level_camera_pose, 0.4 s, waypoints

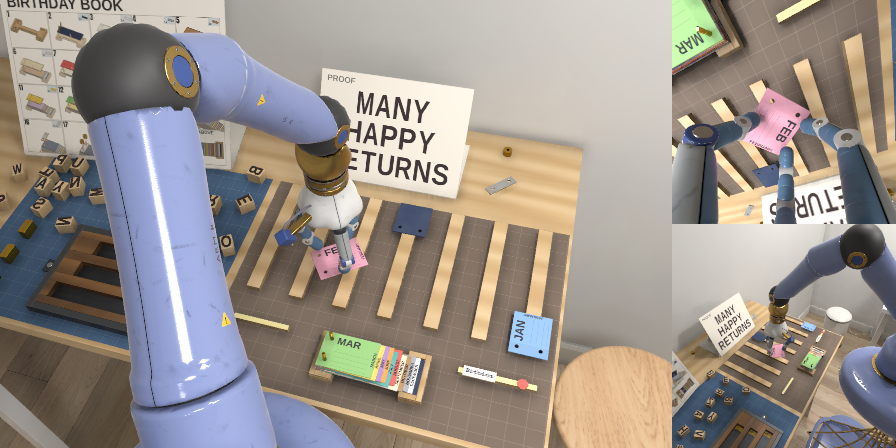R -59 816 606, 0 100 1, -33 0 95, 48, tips 0 -39 147, 22 17 149, -23 17 149. Base. Camera 896, -6 78 62, 100 7 0
R485704401500600501467500595048t500500500i500500500m500500500 B500500500

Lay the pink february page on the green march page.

R489704383500600499514501599033t500516496i495492498m506490497
